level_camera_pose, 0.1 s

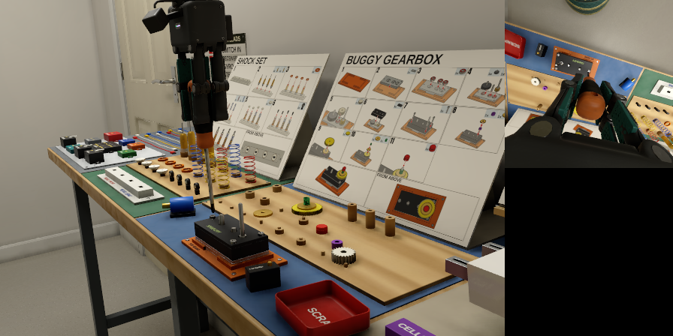R -76 87 745, 0 100 0, -51 0 86, 30. Camera 291, -1 24 97, 100 6 0
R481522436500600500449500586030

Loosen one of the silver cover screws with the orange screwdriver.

R481522436500600500487500599021
